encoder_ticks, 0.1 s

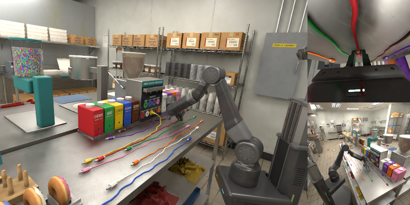R joints 34 41 88 -52 63 119, 392 -457 16, -38 -59 -71, 84 -54 0, 19. Torso joints 340. Base. Camera 508 891 471, 7 -97 -25, -99 -9 7
2429,2513,3047,1452,2770,3401,19,340,0,0,2048

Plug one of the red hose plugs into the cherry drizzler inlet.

2429,2512,3047,1452,2770,3401,0,340,0,0,2048
